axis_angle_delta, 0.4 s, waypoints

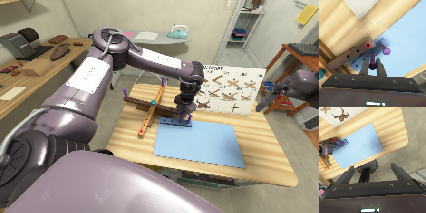R 454 -190 375, 0 0 -100, 0 -100 0, 110. L 516 100 108, 0 0 -100, -42 -91 0, 19. Base. Head 28 51. Camera 125 36 642, 56 30 -78, 47 -88 0

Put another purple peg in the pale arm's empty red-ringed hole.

right position: 0.0 0.0 0.0
left position: -2.2 0.3 7.2; rotation: -0.02 0.04 -1.00 6.9; gripper: 0.0
base: 0.0 0.0 0.0
